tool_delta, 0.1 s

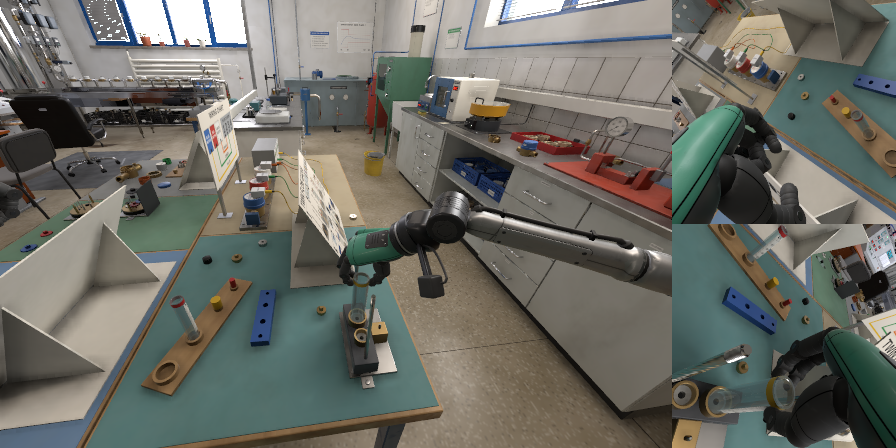R 55 369 368, 0 96 28, -98 -6 20, 25, tips 16 26 124, 24 68 125, 6 64 125, -10 43 56, -22 42 51. L -452 192 259, 1 100 1, -38 1 -93, 20, tips 16 -22 107, 17 -71 108, 6 -43 74, -10 -40 66, -21 -39 59. Base. Head -8 29. Camera 540, 1 54 84, 100 -1 0

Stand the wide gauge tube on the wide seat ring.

R500500500500500500503t499499500i500502500m500502500r500499500l501499501 L500500500500500500501t500500500m500500499r500500499l499500500
